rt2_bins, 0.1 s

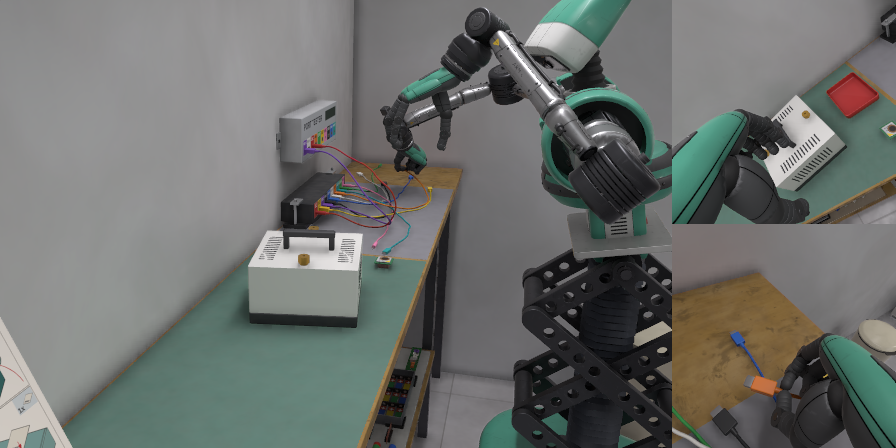R 529 -502 52, 35 -37 -86, -79 -61 -6, 0, tips 18 39 106, 19 55 108, 7 45 63, -10 43 56, -22 42 51. L 373 331 308, 0 0 -100, -100 0 0, 61, tips 15 -9 125, 21 -85 126, 4 -85 125, -12 -86 122, -27 -87 110. Base. Camera 210 1541 538, 24 -92 -30, -97 -26 1

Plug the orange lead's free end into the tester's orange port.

0 128 128 128 128 128 128 255 128 128 128 128 128 128 128 128 128 128 128 128 128 128 128 128 128 128 128 128 128 94 128 128 128 128 128 128 128 128 128 128 128 128 128 128 128 128 128 128
